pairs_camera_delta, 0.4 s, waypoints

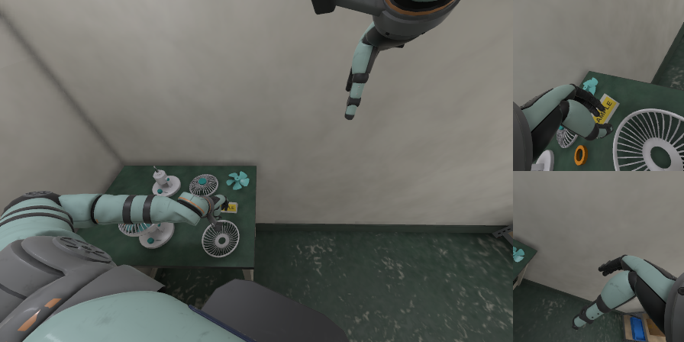R 154 -118 286, 1 68 74, 38 -69 62, 81, tips 13 -10 103, 18 89 104, 3 90 105. L -125 152 649, 2 67 74, -34 70 -62, 24, tips 13 -21 104, 18 -58 105, 3 -57 105. Base. Camera 665, -2 -67 -74

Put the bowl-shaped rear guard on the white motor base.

R: position x=+0 y=-1 z=+0 rotation rx=+0.1 ry=+0.1 rz=-0.1 | L: position x=+32 y=+18 z=-1 rotation rx=-0.3 ry=+7.8 rz=+9.2 grip=-1 thumb thumb_x=+0 thumb_y=-1 thumb_z=+0 index index_x=+0 index_y=+1 index_z=+0 middle middle_x=+0 middle_y=+0 middle_z=+0 | base forward=+0 left=+0 turn_left=+0.0
